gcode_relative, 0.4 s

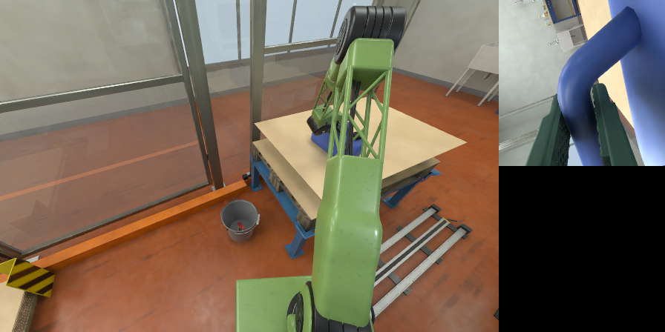R 897 -411 963, 41 -89 -21, -6 21 -98, 22. Base. Head -3 44. Camera 23 190 1488, 72 -4 -69, -5 -100 0

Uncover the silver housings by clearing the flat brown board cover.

G91 G1 X-0.5 Y0.1 Z4.4 A0.0 B0.0 C0.0 S0.0
